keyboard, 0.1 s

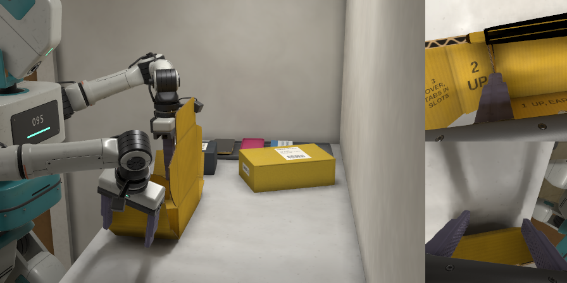R -191 548 1190, -16 86 48, -91 -31 26, 90. L -121 534 1515, 1 100 -1, -18 -1 -98, 0. Base. Camera 1411, 0 28 96, 100 1 0

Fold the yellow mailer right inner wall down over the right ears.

-
